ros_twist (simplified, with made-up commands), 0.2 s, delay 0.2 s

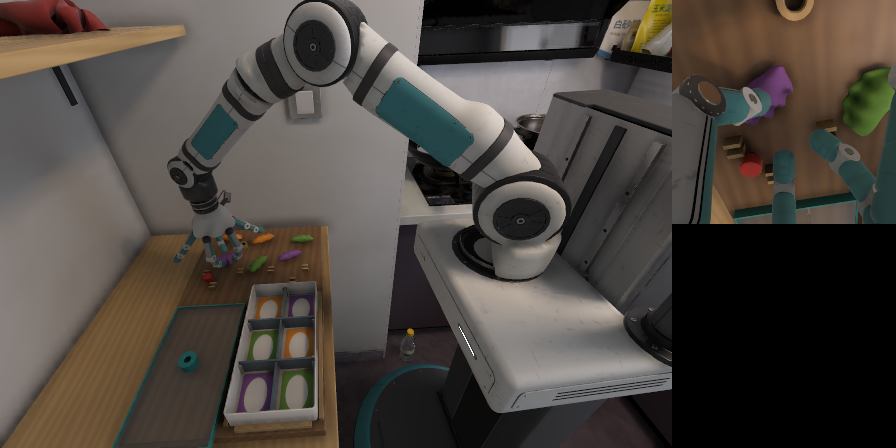R 607 -275 67, -6 0 -100, -39 92 2, 41, tips 0 -29 146, 110 -35 132, 17 23 147, -17 23 146, -113 -37 129. Base. Camera 366 363 598, -7 -81 -59, -99 11 -3

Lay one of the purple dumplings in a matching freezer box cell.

twist: {linear: {x: -0.002, y: 0.001, z: 0.002}, angular: {x: 0.00, y: 0.00, z: 0.00}}
gripper: {position: 0.046}
thumb: {thumb_x: 0.000, thumb_y: 0.000, thumb_z: 0.000}
index: {index_x: 0.000, index_y: 0.000, index_z: 0.000}
middle: {middle_x: 0.000, middle_y: 0.000, middle_z: 0.000}
ring: {ring_x: 0.000, ring_y: 0.000, ring_z: 0.000}
little: {little_x: 0.000, little_y: 0.000, little_z: 0.000}
cmd_vel: {linear: {x: 0.000, y: 0.000}, angular: {z: 0.00}}
